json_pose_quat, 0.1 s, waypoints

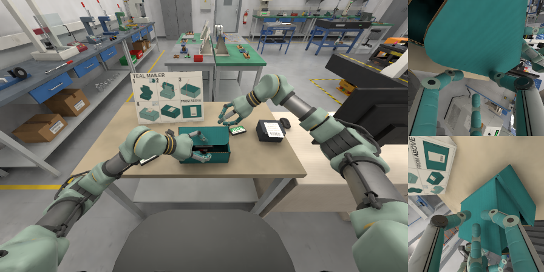R 605 -86 180, 14 65 -75, -92 -20 -35, 22, tips 0 -19 147, 17 9 146, -16 10 147. L 458 2 148, 38 -69 -61, 73 -17 66, 54, tips 0 35 147, 30 -18 147, -30 -17 146. Base. Head 0 45. Camera 107 -1 580, 70 0 -71, 0 -100 0
{"right": {"position": [0.605, -0.086, 0.180], "rotation": [0.328, -0.761, 0.542, 0.140], "gripper": 0.022, "thumb": [0.000, -0.019, 0.147], "index": [0.017, 0.009, 0.146], "middle": [-0.016, 0.010, 0.147]}, "left": {"position": [0.458, 0.002, 0.148], "rotation": [0.440, 0.766, 0.469, -0.018], "gripper": 0.054, "thumb": [0.000, 0.035, 0.147], "index": [0.030, -0.018, 0.147], "middle": [-0.030, -0.017, 0.146]}, "base": [0.000, 0.000, 0.000], "head": [-0.001, 0.785]}

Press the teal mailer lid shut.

{"right": {"position": [0.609, -0.048, 0.161], "rotation": [0.253, -0.794, 0.529, 0.159], "gripper": 0.020, "index": [0.017, 0.009, 0.147]}, "left": {"position": [0.459, 0.003, 0.147], "rotation": [0.439, 0.766, 0.470, -0.017], "thumb": [0.000, 0.037, 0.147], "middle": [-0.031, -0.018, 0.146]}, "head": [0.011, 0.782]}
